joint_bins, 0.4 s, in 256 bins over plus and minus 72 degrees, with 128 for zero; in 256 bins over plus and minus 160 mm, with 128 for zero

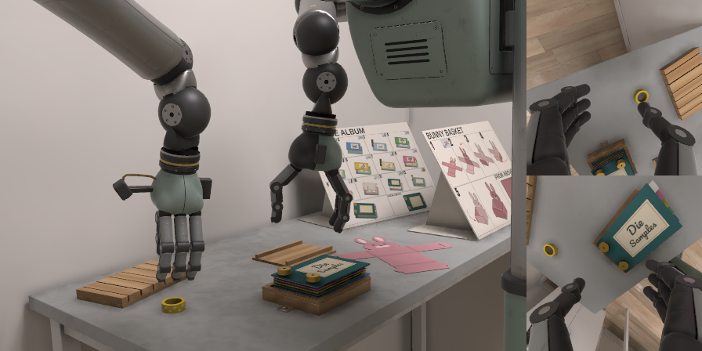R joints 96 1 -110 131 -70 -18 -7, 294 29 160, 12 11 -99, -71 -69 -16, 94, tips 0 -53 145, 23 53 147, 0 58 147, -23 52 147. L joints 94 56 -119 133 -66 -29 -44, 398 256 127, 22 2 -98, 88 -44 19, 69, tips 0 44 145, 23 -43 147, 0 -43 147, -23 -43 147. Torso joints 821. Base. Camera -289 830 376, 64 -76 -14, -77 -64 -4

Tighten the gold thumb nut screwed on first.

135 138 132 144 128 119 119 186 128 128 128 128 128 128 128 125 128 128 128 128 128 129 128 128 128 128 127 141 128 128 128 128 128 128 128 128 128 128 128 128 128 128 128 128
